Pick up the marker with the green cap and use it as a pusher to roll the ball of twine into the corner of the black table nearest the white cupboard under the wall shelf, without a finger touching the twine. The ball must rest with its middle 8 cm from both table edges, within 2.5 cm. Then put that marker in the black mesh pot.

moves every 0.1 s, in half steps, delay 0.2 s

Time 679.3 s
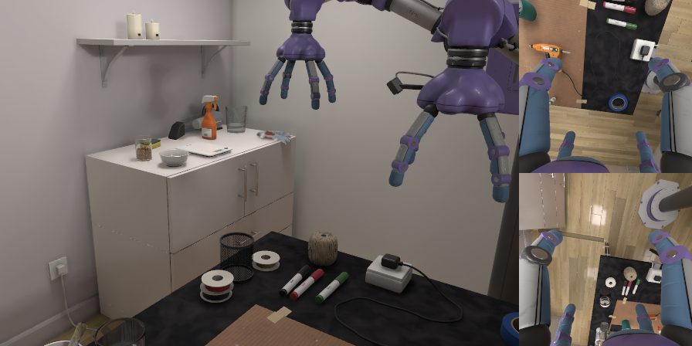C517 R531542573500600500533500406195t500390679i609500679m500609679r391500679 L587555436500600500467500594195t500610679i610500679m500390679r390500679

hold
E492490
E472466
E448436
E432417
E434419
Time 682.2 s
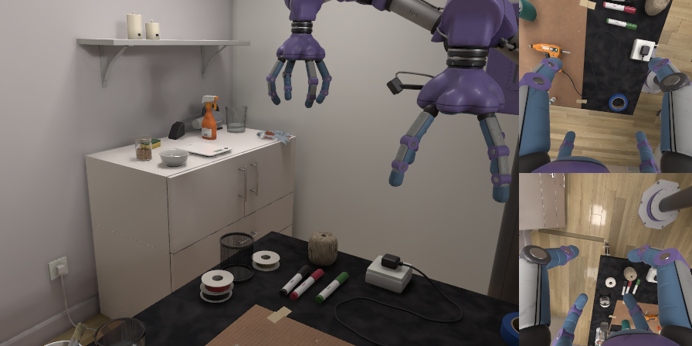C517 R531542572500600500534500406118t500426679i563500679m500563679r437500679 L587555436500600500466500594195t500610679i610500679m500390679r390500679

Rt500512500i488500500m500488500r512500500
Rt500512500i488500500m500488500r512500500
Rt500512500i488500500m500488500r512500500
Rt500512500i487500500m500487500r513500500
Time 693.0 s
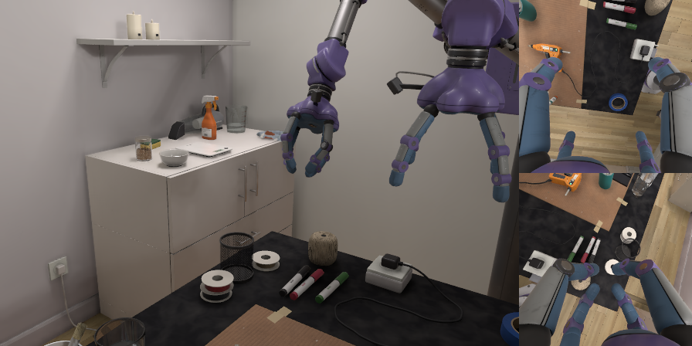C517 R529576510476585453439524575040t500470679i530500678m500530678r470500678 L587555436500600500466500594195t500610679i610500679m500390679r390500679

R543568223576522456500
R548570218576524454500
R554570213576526454500
R558570210578528454500
R561570206578530454500
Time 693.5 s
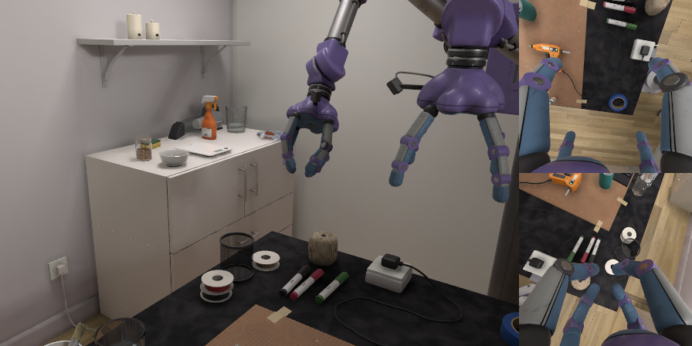C517 R529575510476585453439524575040t500470679i530500678m500530678r470500678 L587555436500600500466500594195t500610679i610500679m500390679r390500679

R553572206
hold
R542572208
hold
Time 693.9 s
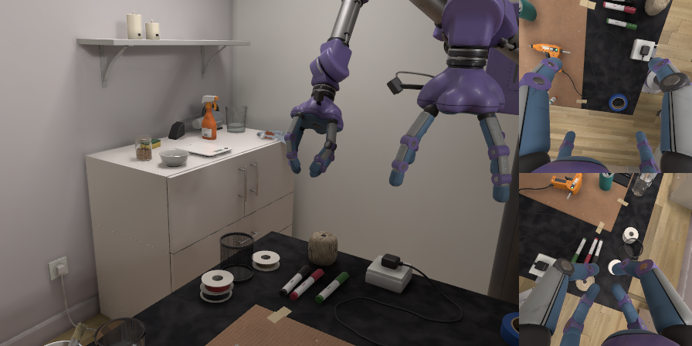C517 R532575510476585452442527576040t500470679i530500678m500530678r470500678 L587555436500600500466500594195t500610679i610500679m500390679r390500679

hold
R544578200584524456500
R546588191586526454500
R551606171592532449500
R547624154599532445500
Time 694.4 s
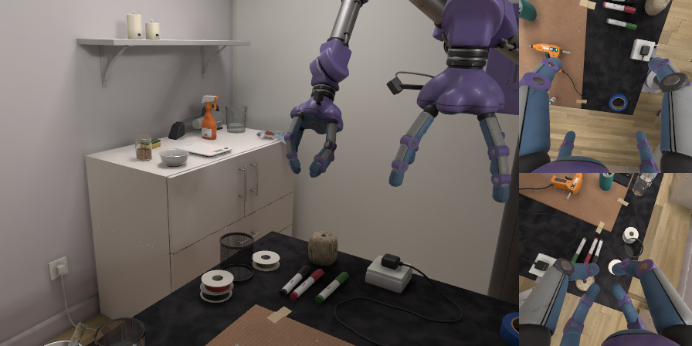C517 R533576509477584452443528577040t500470679i530500678m500530678r470500678 L587555436500600500466500594195t500610679i610500679m500390679r390500679

R529628139602526448500
R524636128606522448500
R522638117609520447500
R519642104611520447500
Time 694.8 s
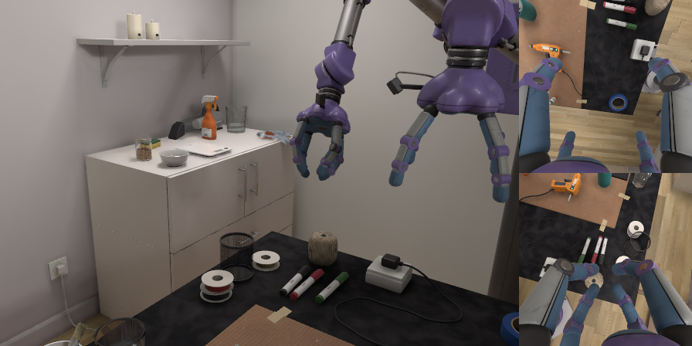C517 R537579510479585452452534581040t500470679i530500678m500530678r470500678 L587555436500600500466500594195t500610679i610500679m500390679r390500679

R522652093613522444500
R522654080615520444500
R520652072616518442500
R523656070
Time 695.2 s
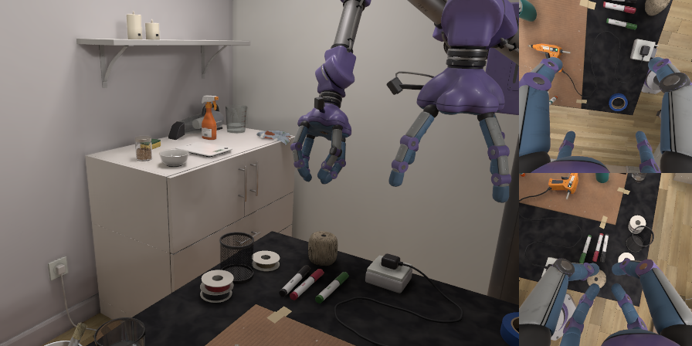C517 R538580511480586453455535582040t500470679i530500678m500530678r470500678 L587555436500600500466500594195t500610679i610500679m500390679r390500679

R523658070
hold
hold
hold
hold
R500500500500500500500
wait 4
R496488509500496500500
R490474518500492500500
R484456525500488500500
R481442530500486500500
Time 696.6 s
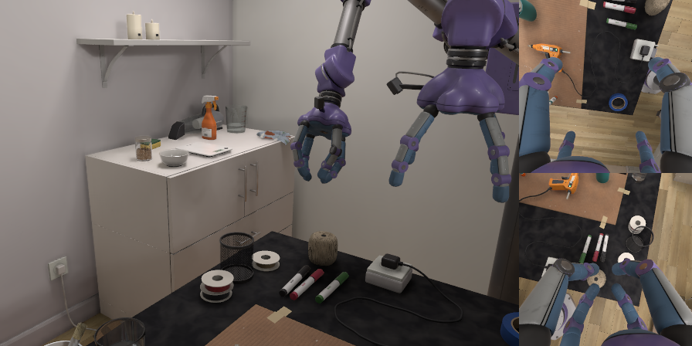C517 R537579512481586452453535581040t500470679i530500678m500530678r470500678 L587555436500600500466500594195t500610679i610500679m500390679r390500679

R474426543503482503500
R469418554505480505500
R463418563508482510500
R460422567509484512500
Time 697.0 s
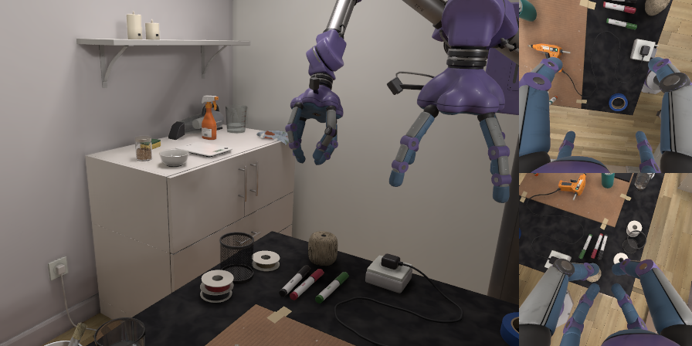C517 R533565520485586451444533576040t500470679i530500678m500530678r470500678 L587555436500600500467500594195t500610679i610500679m500390679r390500679

R455430572509488514500
R452438573507492514500
R456458566502496509500
R460476557499500506500
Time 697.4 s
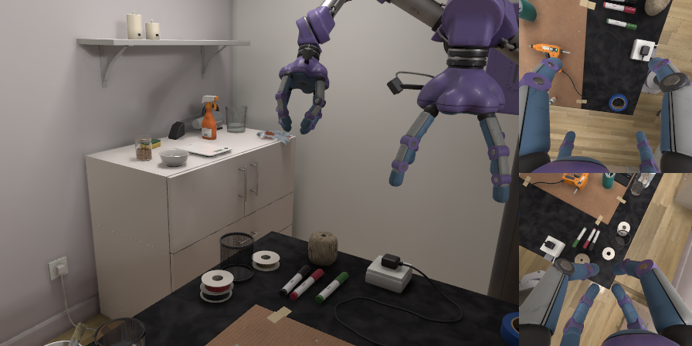C517 R524550534482587454433523571040t500470679i530500678m500530678r470500678 L587555436500600500466500594195t500610679i610500679m500390679r390500679

R471500538492504500500
R489528514484506490500
R503548495477508482500
R514558483476508478500
